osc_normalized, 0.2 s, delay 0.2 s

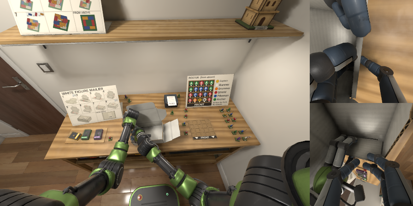R 491 114 90, 37 45 -82, -92 7 -38, 11, tips 0 -12 147, 12 22 150, -12 10 147. L 545 117 25, -7 -22 -97, 6 97 -23, 3, tips 0 2 143, 12 -18 145, -12 -18 145. Base. Head -5 50. Camera 110 -8 894, 64 -6 -76, -10 -100 0

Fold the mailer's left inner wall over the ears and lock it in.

[0.006, -0.005, -0.001, -0.045, 0.013, 0.000, 0.79, 0.000, 0.000, 0.000, 0.000, -0.041, -0.006, 0.000, 0.000, 0.000, 0.000, 0.000, 0.000, 0.000, 0.000, 0.000, 1.00, 0.000, 0.000, 0.000, 0.000, 0.000, 0.000, 0.000, 0.000, 0.000, 0.000, 0.000, 0.000, 0.000, 0.000]
